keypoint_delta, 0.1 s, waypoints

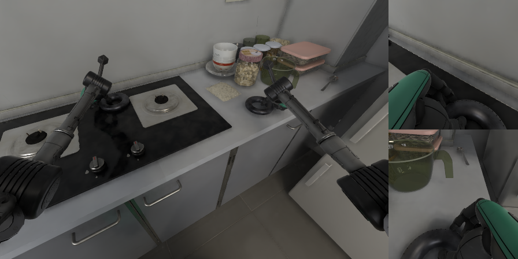R 328 427 586, -14 84 53, 96 -1 27, 22, tips 17 19 125, 15 68 126, 6 44 75, -10 40 66, -21 39 60. L -395 419 590, 4 84 55, 100 1 -9, 15, tips 16 -24 125, 15 -65 126, 6 -43 75, -10 -40 66, -21 -39 60. Base. Head 0 35. Camera 433, 0 71 70, 100 0 0

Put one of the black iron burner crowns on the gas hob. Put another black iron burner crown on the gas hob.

R499504501517501503489501495t498507499i500502500m500500500r500500501l501499500 L499503501488500500517500497t498497500i500504500m500499500r500500500l500501500 B500500499 E500500
